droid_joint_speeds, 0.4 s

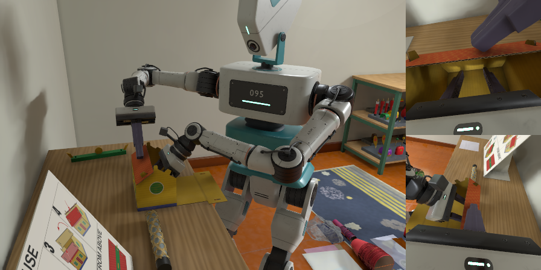R joints 107 94 -103 128 -77 49 -16, 439 -265 139, 50 52 -69, 73 -69 1, 0. L joints 65 -9 -86 88 -151 69 57, 457 -248 20, 52 -48 -71, -67 -74 1, 60. Torso joints 255. Base. Camera 1148 394 579, -80 -48 -36, -52 86 1

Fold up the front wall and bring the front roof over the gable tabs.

[0.01, -0.01, 0.02, -0.01, 0.01, 0.03, 0.01, 1.00, 0.01, 0.23, -0.01, 0.61, -0.02, 0.30, 0.17, 0.85, 0.001, 0.000, 0.000, 0.000]
